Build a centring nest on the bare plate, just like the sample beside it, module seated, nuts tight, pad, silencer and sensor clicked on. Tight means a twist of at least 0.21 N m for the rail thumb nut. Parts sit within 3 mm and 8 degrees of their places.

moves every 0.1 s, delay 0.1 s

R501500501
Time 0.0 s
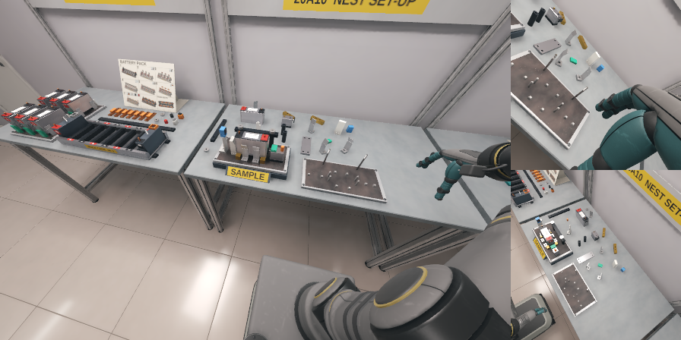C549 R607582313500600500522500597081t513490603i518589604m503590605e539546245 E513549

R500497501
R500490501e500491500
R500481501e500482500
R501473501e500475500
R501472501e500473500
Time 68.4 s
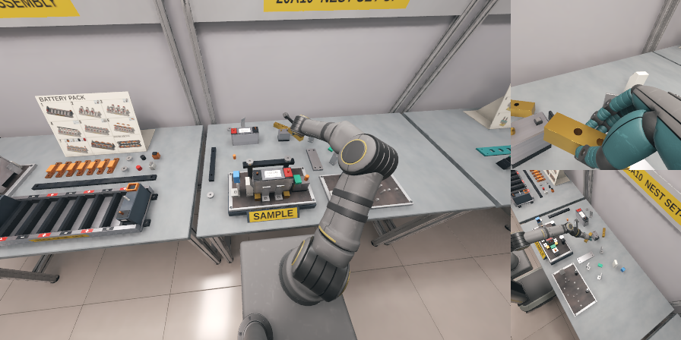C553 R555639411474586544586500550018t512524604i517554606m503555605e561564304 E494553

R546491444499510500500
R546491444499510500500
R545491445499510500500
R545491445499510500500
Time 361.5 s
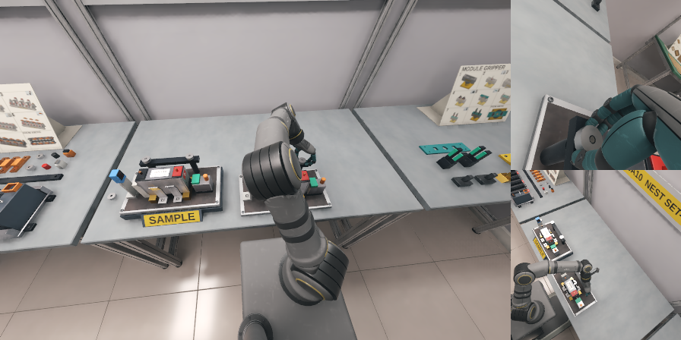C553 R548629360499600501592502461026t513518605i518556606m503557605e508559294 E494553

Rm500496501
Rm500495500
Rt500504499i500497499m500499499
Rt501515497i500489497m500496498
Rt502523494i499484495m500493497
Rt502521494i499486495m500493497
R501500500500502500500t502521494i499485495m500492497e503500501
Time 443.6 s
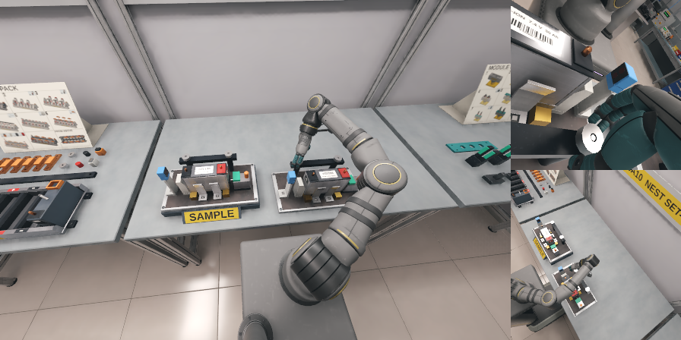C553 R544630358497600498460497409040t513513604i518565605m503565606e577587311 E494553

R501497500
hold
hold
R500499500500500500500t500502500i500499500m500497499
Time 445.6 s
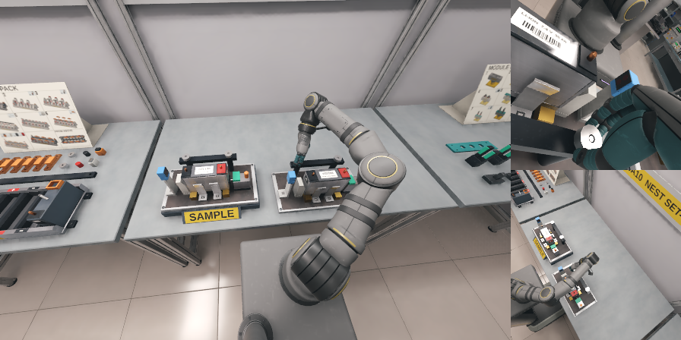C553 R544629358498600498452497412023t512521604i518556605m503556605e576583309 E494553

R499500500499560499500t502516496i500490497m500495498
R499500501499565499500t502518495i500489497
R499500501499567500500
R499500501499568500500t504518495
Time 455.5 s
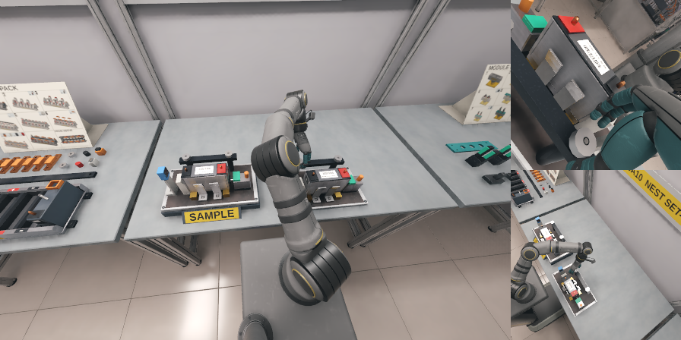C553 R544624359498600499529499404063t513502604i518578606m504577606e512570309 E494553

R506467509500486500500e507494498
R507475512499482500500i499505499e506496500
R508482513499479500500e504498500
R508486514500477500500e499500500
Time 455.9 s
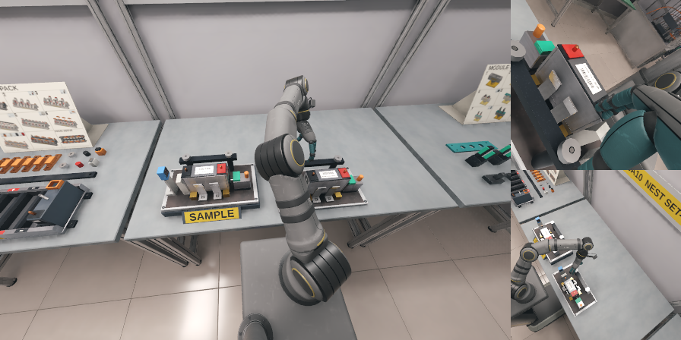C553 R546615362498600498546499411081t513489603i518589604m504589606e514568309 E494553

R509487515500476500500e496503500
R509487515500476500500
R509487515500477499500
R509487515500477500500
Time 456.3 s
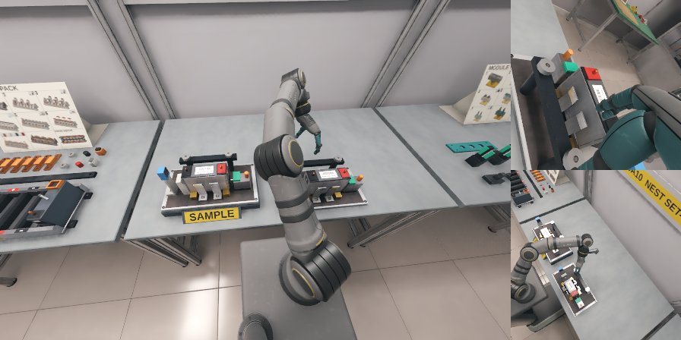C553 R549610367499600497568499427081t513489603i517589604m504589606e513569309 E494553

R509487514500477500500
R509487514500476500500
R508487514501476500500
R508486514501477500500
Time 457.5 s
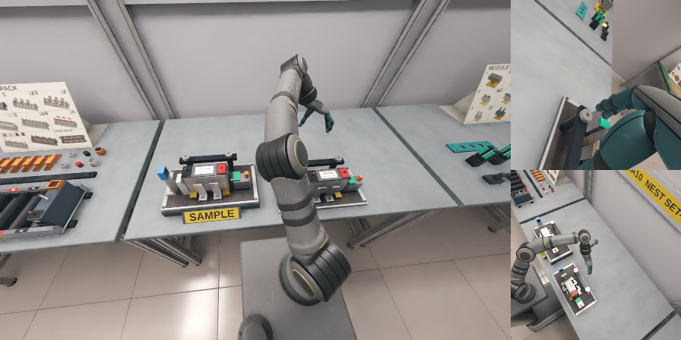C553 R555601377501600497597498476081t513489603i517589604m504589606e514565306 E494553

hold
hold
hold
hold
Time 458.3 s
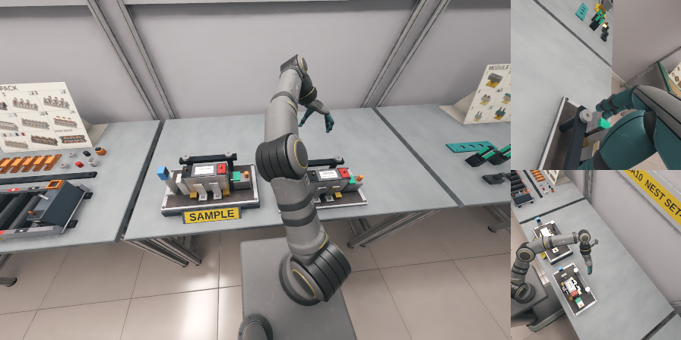C553 R555601377501600497597498476081t513489603i517589604m504589606e514565306 E494553

done
